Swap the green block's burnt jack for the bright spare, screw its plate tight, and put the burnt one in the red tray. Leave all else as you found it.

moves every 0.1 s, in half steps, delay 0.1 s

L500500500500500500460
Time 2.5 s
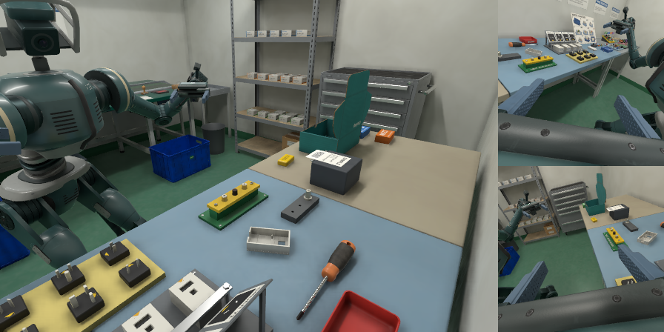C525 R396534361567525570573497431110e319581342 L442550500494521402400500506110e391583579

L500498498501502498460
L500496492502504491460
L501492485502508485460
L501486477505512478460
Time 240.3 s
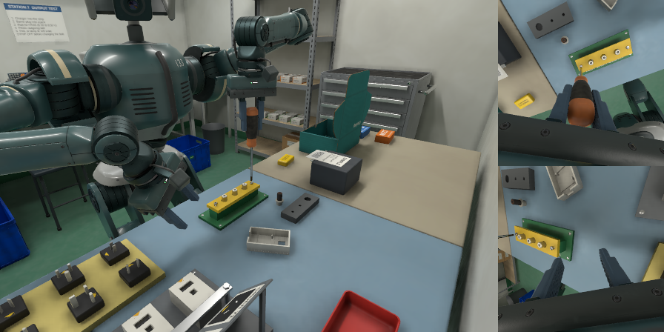C525 R469577366536587535474545415056e377530325 L501550413500600500403500477029e536489480

L500500500500398500500
L500500500500398500500e483472504
L500500500500398502500
L500498500500396502500
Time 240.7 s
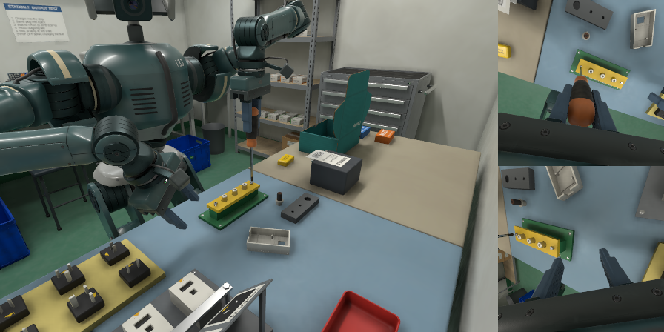C525 R469577366536587535474545415056e377530325 L501550413500600500454500411029e533484481

L500500500502396500500
L500502500502402500500
L500502500500428500500e484476502
L500504500500454500500
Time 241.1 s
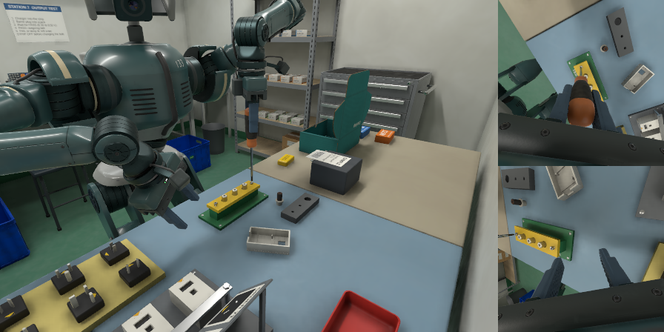C525 R469577366536587535474545415056e377530325 L501550413500600500528500404029e529478481

L500508500500478500500
L500512500
L500508500
L500504500
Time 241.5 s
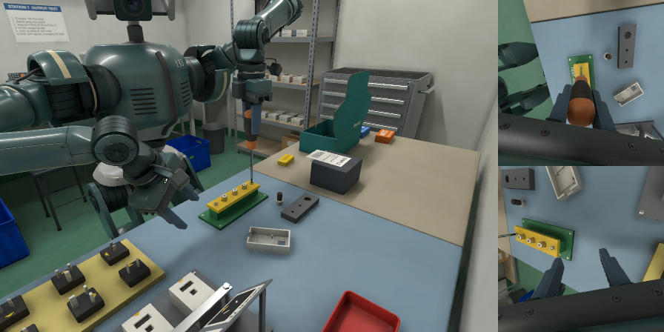C525 R469577366536587535474545415056e377530325 L501551413500600500548500412029e528476481

hold
hold
L500504500500546500500
L500504502500590500500
L502504501500608500500
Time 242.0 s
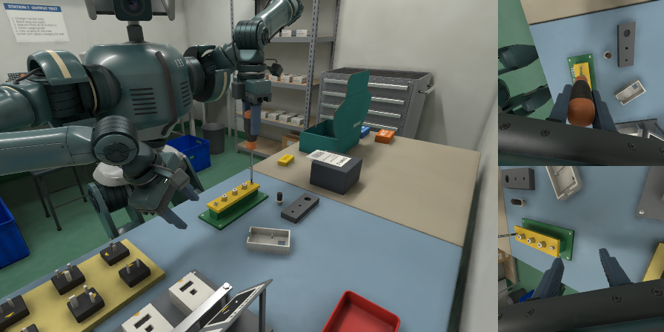C525 R469577366536587535474545415056e377530325 L501551413500600500545500411029e529477481

L502504500500610500500e518530498
L500504500500612500500
L500504500500612500500
L500504502500612500500e516526498
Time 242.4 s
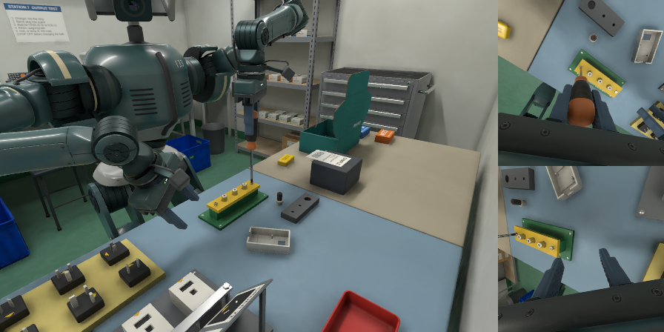C525 R469577366536587535474545415056e377530325 L501551413500600500458500409029e533484480

L500506502500610500500
L500506502500610500500
L500506502500612500500e512526497
L500506502500612500500
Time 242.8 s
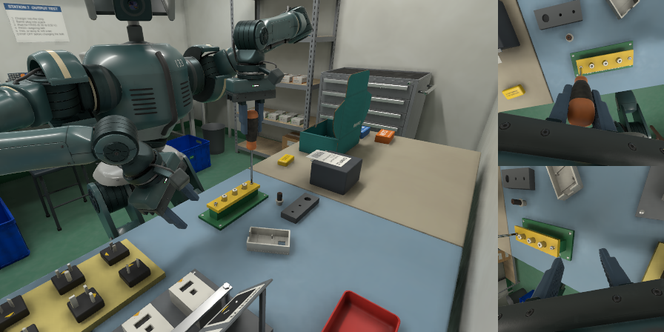C525 R469577366536587535474545415056e377530325 L501551413501600500405500468029e536489479

L500506502500610500500
L500506500500610500500
L500506500500612500500e509522496
L500506502500612500500
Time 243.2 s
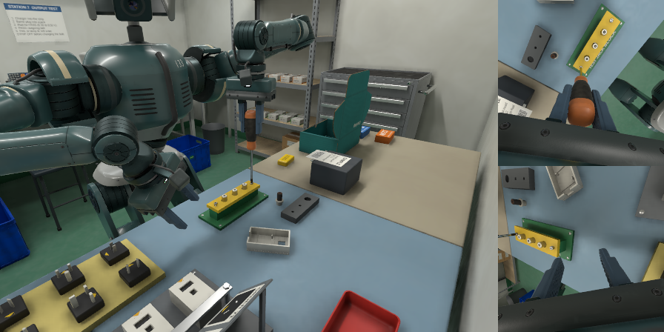C525 R469577366536587535474545415056e377530325 L501551413501600500411501546029e538495479

L500506502500610500500
L502506501500610502500e507524496
L502506501502612501500
L500506502500612500500
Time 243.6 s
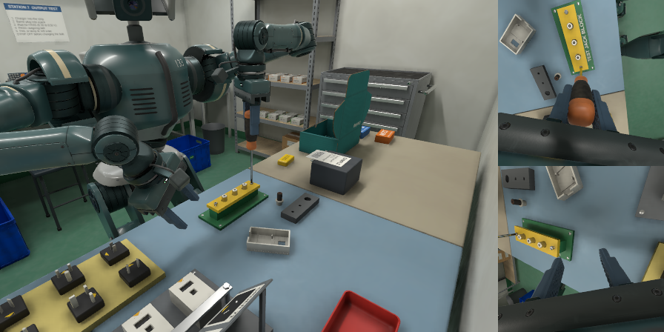C525 R469577366536587535474545415056e377530325 L501551413500600499473501596029e540499478

L500506502500610500500e505522495
L500506502502610500500
L500506502502612500500
L500506502502612500500e505520495
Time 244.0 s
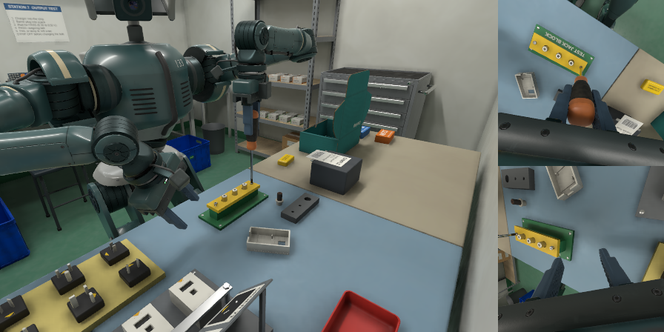C525 R469577366536587535474545415056e377530325 L501551413500600499552501585029e541503477

L500504502502600500500
L500496502502550500500
L500488502502492501500
L500486502502442501500
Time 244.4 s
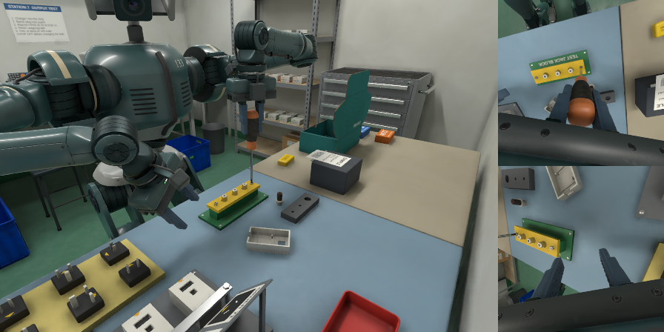C525 R469577366536587535474545415056e377530325 L501551413500600499592500538029e542506476

L500492500502412500500e495476505
L500498500500400500500e494474508
L500500500500398500500
L500500500500398500500
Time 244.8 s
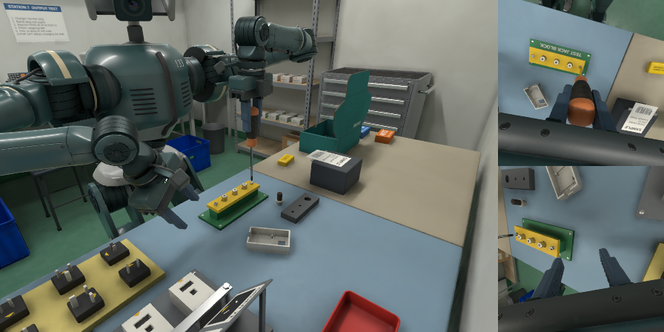C525 R469577366536587535474545415056e377530325 L501549413500600500557500582029e541502477

L500500498500396500500
L500500500500396500500e493478506
L500498500500398500500
L500498500500398500500
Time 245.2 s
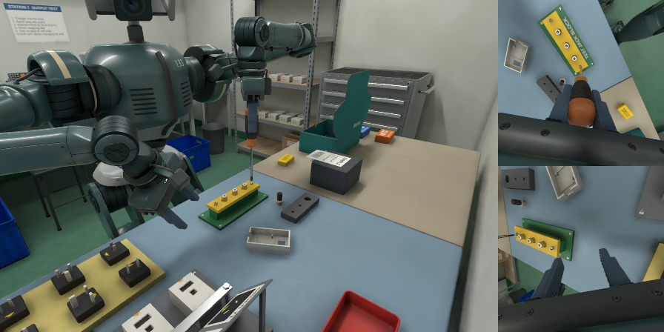C525 R469577366536587535474545415056e377530325 L501550413500600500483500599029e539498478

L500500498500396500500
L500500500500396500500e491476504
L500500500500398502500
L500498500500398502500
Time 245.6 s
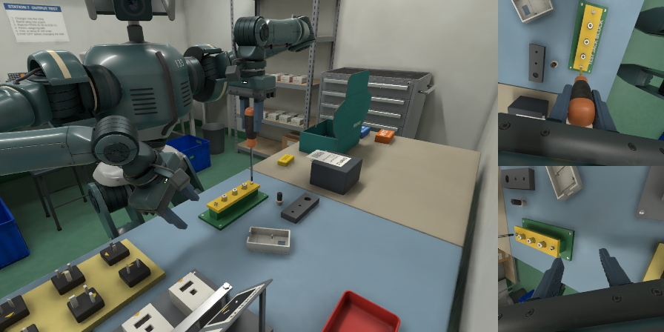C525 R469577366536587535474545415056e377530325 L501550413500600500419500559029e538494479

L500500500500398500500e489476505
L500500500502396500500
L500500498502396500500
L500500498500398500500e486474503
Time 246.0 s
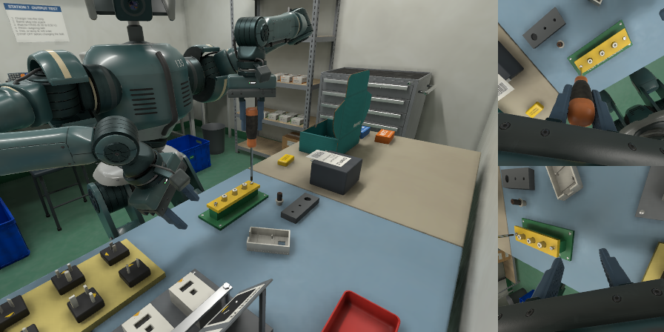C525 R469577366536587535474545415056e377530325 L501550413500600500401500486029e536489480

L500500500500398500500
L500498502500396500500
L500498500500398500500
L500500500500398500500e482470502
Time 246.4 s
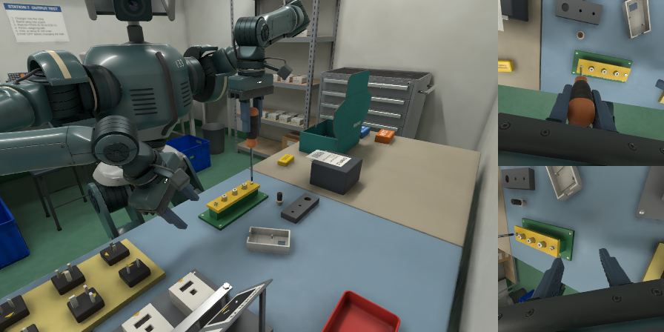C525 R469577366536587535474545415056e377530325 L501550413500600500438500421029e533484481

L500500500502396501500
L500500500500396502500
L500502500500402500500
L500502500500428500500
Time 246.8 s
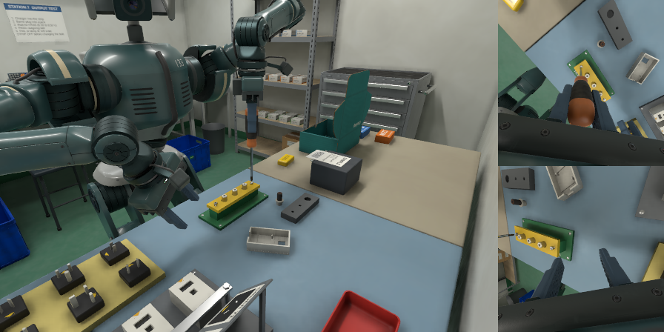C525 R469577366536587535474545415056e377530325 L501550413500600500511500401029e529478481

L500504500500456500500
L500508500500478500500
L500512500
L500510500
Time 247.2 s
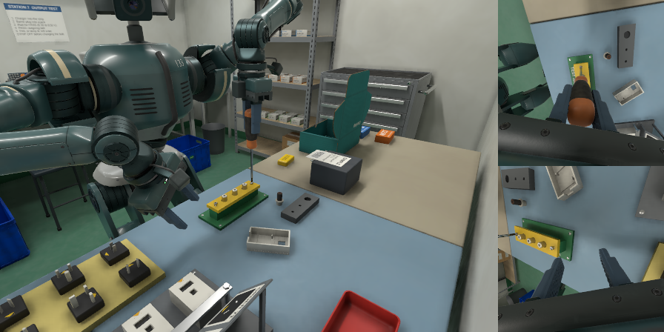C525 R469577366536587535474545415056e377530325 L501551413500600500548500412029e527475481

hold
hold
L500504500500544500500e506510499
L500504500500590500500
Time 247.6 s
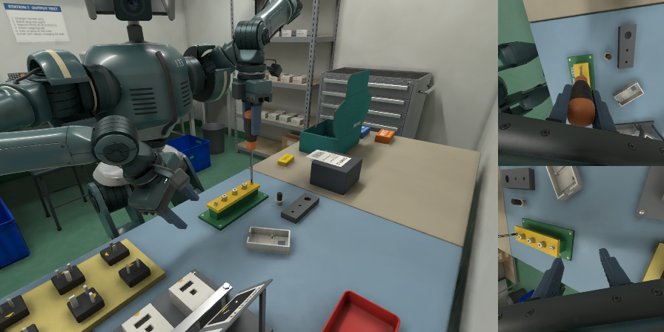C525 R469577366536587535474545415056e377530325 L501551413500600500545500411029e527475481

L502504500500606500500
L502504501500608500500
L500504502500608500500e518528498
L500504502500608500500
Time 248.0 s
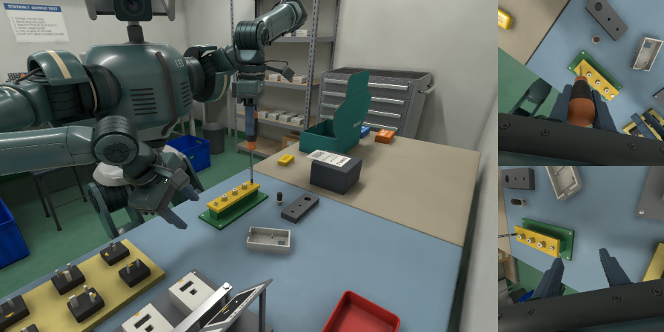C525 R469577366536587535474545415056e377530325 L501551413500600500479500402029e531481480

L500504500500610500500
L500504500500610500500e514524497
L500504502500610500500
L500504502500608500500
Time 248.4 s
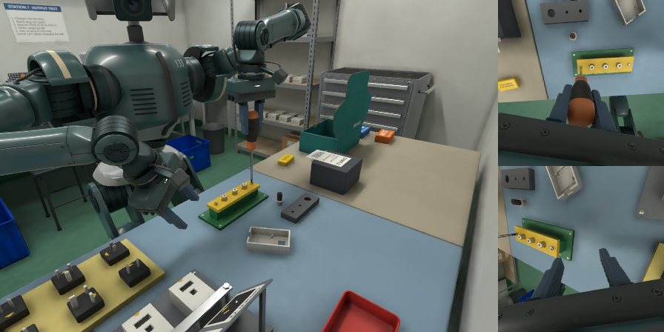C525 R469577366536587535474545415056e377530325 L501551413500600500410500456029e534486480

L500504502500608500500
L500504502500610500500e512524497
L500506502500610500500
L500506502500602500500
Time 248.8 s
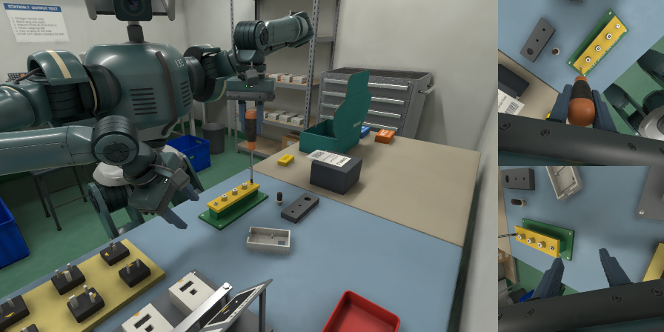C525 R469577366536587535474545415056e377530325 L501551413500600500405500532029e537492479

L500506502500566500500
L500506500500528500500
hold
hold
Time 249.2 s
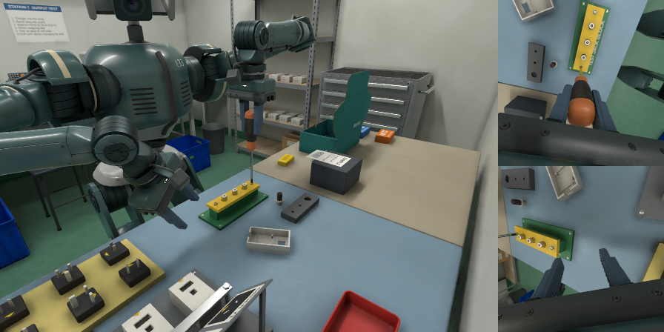C525 R469577366536587535474545415056e377530325 L501551413500600499424501565029e538495479

L500504502500494502500
L500502502500486502500
L500494500500488500500e494488501
L498484499
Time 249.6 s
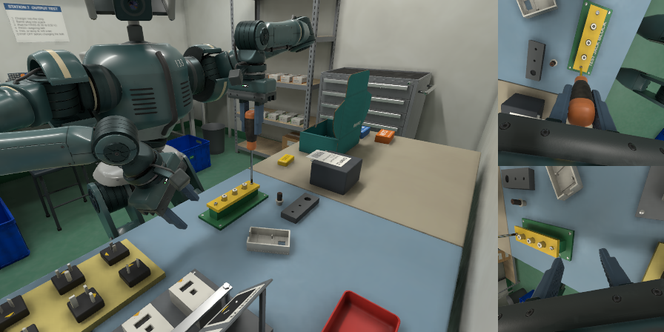C525 R469577366536587535474545415056e377530325 L501551413500600499420500560029e538495479

L494472493502496500500
L488468484500490500500
L474474469500482500500
L465486457500474500500
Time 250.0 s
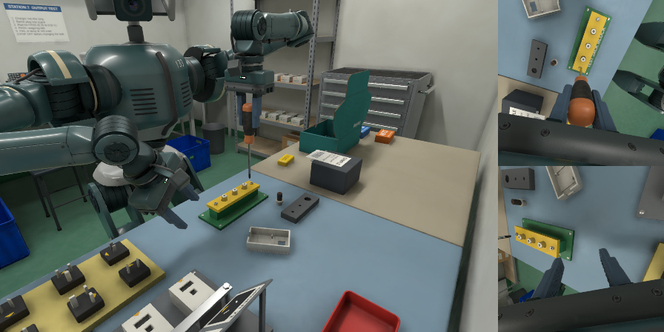C525 R469577366536587535474545415056e377530325 L499546411500600500416500555029e537491477

L458496448500470500500
L456500445500468500500
L453502444500468500500
L453504444500468500500
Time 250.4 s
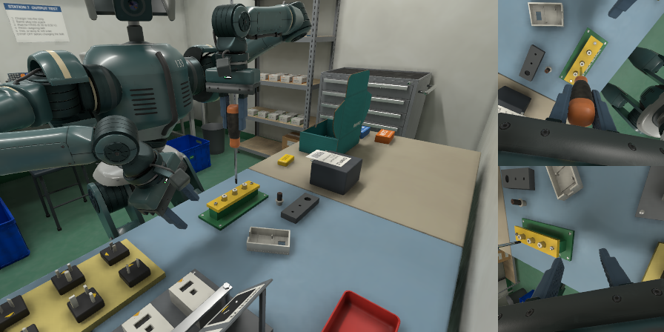C525 R469577366536587535474545415056e377530325 L490545400500600500406500534029e531487464

L456504447500468500500e463484443
L459504450498470500500e463486449
R500500500 L471504464498478500500e472492464
L482504478500480500500
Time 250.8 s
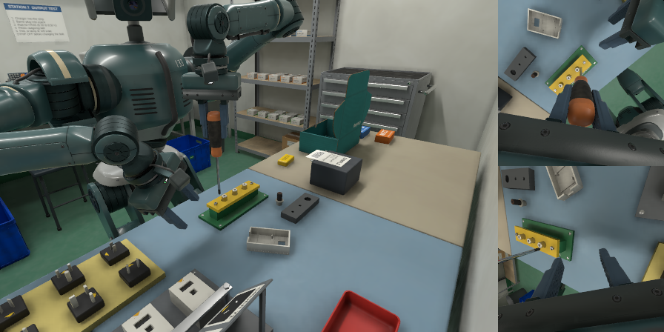C525 R469577366536587535474545415056e377530325 L481546388501600500401501512029e523484452

L493502489500454500500
L497500497500424500500
L500498500500408500500
L500498500500404502500
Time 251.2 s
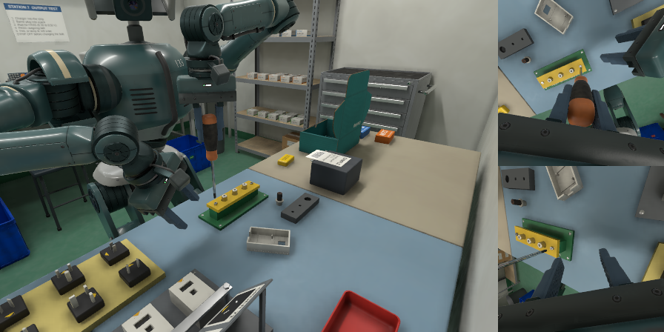C525 R469577366536587535474545415056e377530325 L479547386500600500404501471029e520482449

L500500500500404500500e478468510
L500500500500406500500
L500498500500406500500
L500498500500404500500
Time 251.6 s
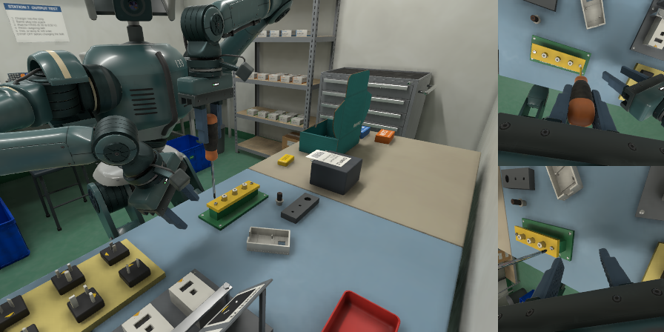C525 R469577366536587535474545415056e377530325 L479547386500600500447500415029e515475451

L500500500500404500500
L498500500502406501500
L498500500502406501500
L500498500500410500500
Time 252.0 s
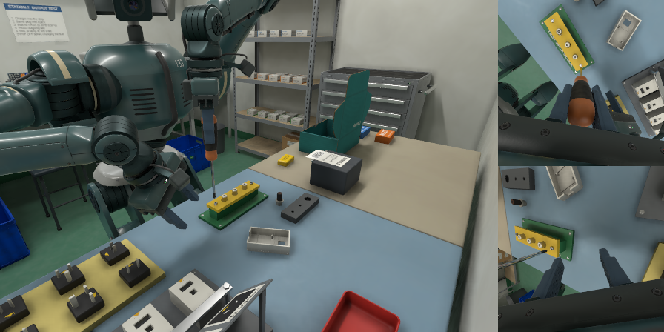C525 R469577366536587535474545415056e377530325 L479547387500600500515500401029e510469452

L500498500500444500500
L500500500500480500500
hold
hold
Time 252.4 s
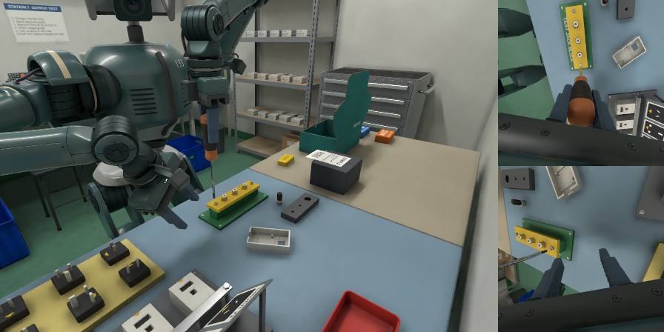C525 R469577366536587535474545415056e377530325 L479547386500600500548500412029e505466453

L503506503
L505514505
L503516503
L500514502
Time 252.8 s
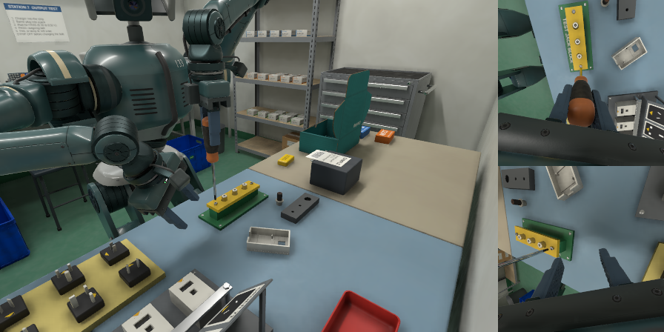C525 R469577366536587535474545415056e377530325 L480548387500600500548500412029e506466453

L500514500
L500514498
L500510500
hold
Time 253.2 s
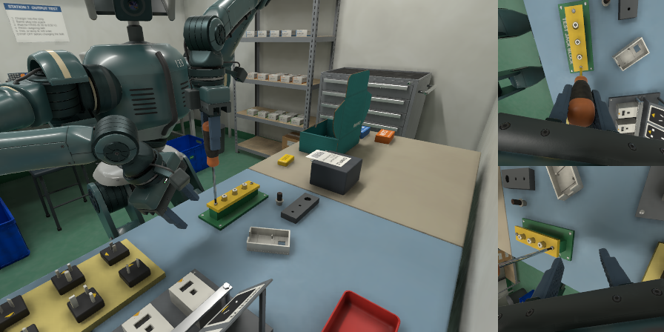C525 R469577366536587535474545415056e377530325 L480551387500600500548500412029e506467452

hold
L500508500500546500500
L500508500500590500500e530526495
L502508500500608500500e533532494
L500508500500610500500e535534493
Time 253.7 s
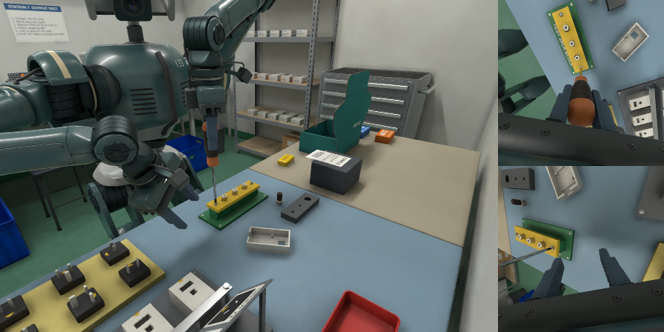C525 R469577366536587535474545415056e377530325 L480551387500600500527500404029e509469451

L500508500500610500500e533536494
L502508500500610500500e532536494
L500506500500610500500e530536495
L500506502498610500500
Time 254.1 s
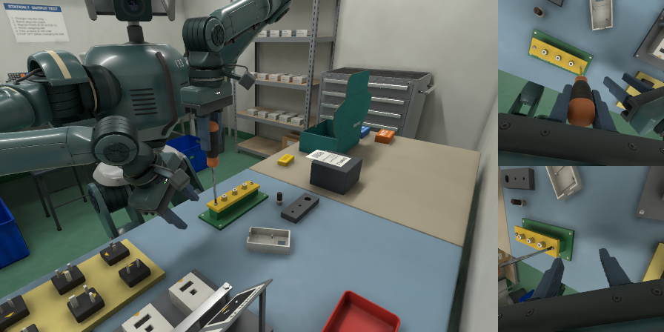C525 R469577366536587535474545415056e377530325 L479551387500600500441500419029e516476450

L500506502498610500500
L500506500500610500500
L500506500500610500500e518532491
L500506502500610500500
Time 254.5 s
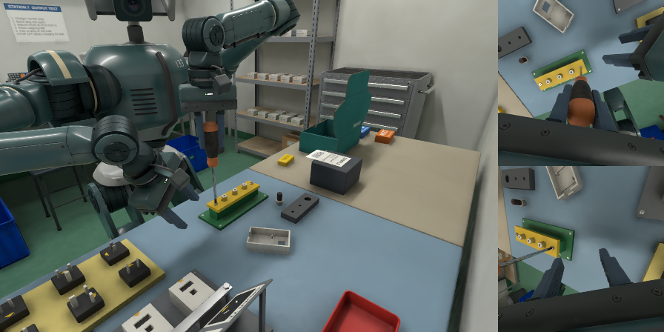C525 R469577366536587535474545415056e377530325 L479551387501600500401501488029e521484448

L500506502500610500500
L500506502500610502500
L500506502500610502500e513530495
L500506502500610500500
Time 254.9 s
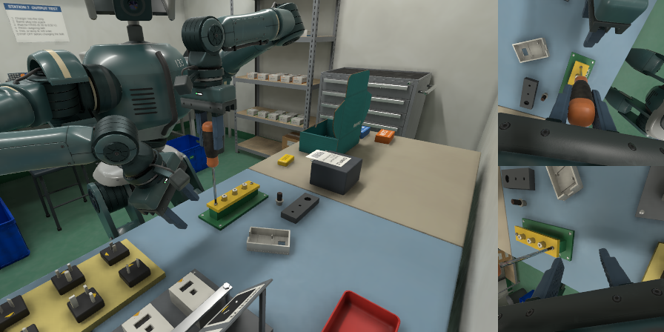C525 R469577366536587535474545415056e377530325 L479551387501600499417501556029e524490447

L500506502500612500500
L500506502502610500500
L502506501502610500500e509526496
L503506503502610500500
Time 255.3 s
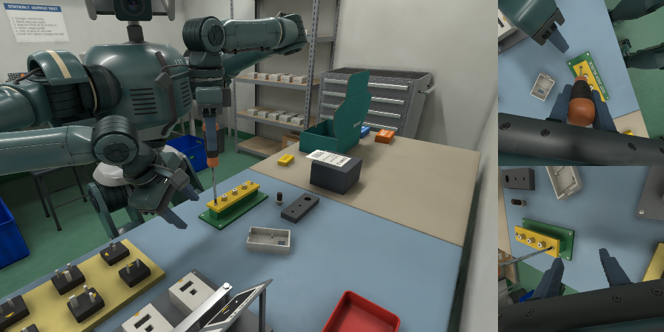C525 R469577366536587535474545415056e377530325 L479551387500600499484501599029e526496446

L503508503502610500500
L503508503502610500500e505524495
L502508501502610500500e502520493
L502506501502602500500e502520493
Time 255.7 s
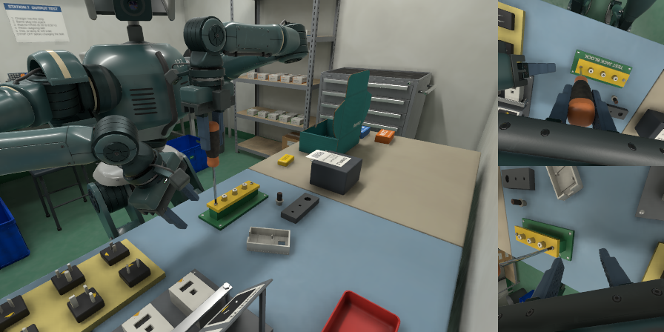C525 R469577366536587535474545415056e377530325 L479551387500600499568501573029e528501445

L501498504502550500500
L501488504502490500500
L500488502504442499500
L498494500502412500500
